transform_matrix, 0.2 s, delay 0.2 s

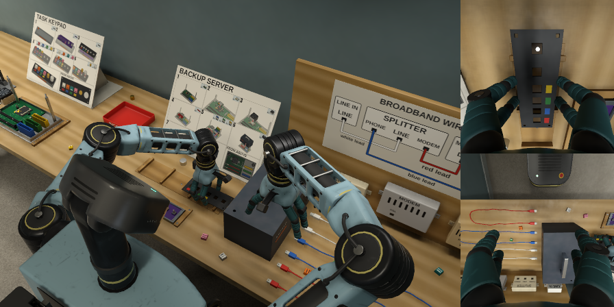R 423 -123 1072, 0 0 -100, 0 100 0, 112, tips 19 -66 131, 19 66 131, -19 66 131, -19 -66 131. L 569 193 824, -1 1 -100, -100 1 1, 56, tips 19 35 131, 19 -37 131, -19 -37 131, -19 36 131. Base. Camera -164 -374 1872, 61 40 -69, 54 -84 0
right matrix: -1.000 0.000 -0.002 0.423 0.000 1.000 0.000 -0.123 0.002 0.000 -1.000 1.072; gripper: 0.112; thumb: 0.019 -0.066 0.131; index: 0.019 0.066 0.131; middle: -0.019 0.066 0.131; ring: -0.019 -0.066 0.131
left matrix: -0.010 -1.000 -0.007 0.569 -1.000 0.010 0.009 0.193 -0.009 0.007 -1.000 0.824; gripper: 0.056; thumb: 0.019 0.035 0.131; index: 0.019 -0.037 0.131; middle: -0.019 -0.037 0.131; ring: -0.019 0.036 0.131
base: 0.000 0.000 0.000

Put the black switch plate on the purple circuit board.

right matrix: -1.000 0.000 -0.003 0.423 0.000 1.000 -0.001 -0.123 0.003 -0.001 -1.000 1.072
left matrix: -0.010 -1.000 -0.007 0.565 -1.000 0.010 0.009 0.198 -0.009 0.008 -1.000 0.856; gripper: 0.041; thumb: 0.019 0.020 0.128; index: 0.019 -0.013 0.126; middle: -0.019 -0.013 0.126; ring: -0.019 0.012 0.126
